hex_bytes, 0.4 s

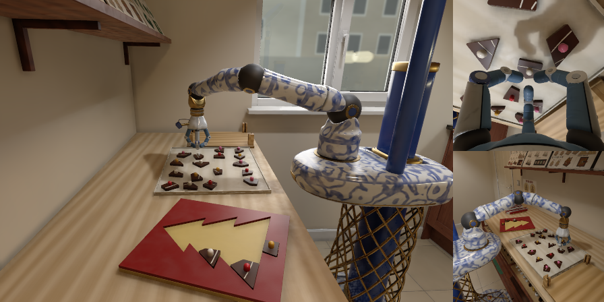R -123 378 1158, 0 100 -1, -9 1 100, 20, tips 0 -18 133, 15 9 133, -15 9 132. Base. Camera 435, 1 32 95, 100 -2 0

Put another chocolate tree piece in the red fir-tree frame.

80683C84E80A7F3802DC2800800800800800800800800800800800800
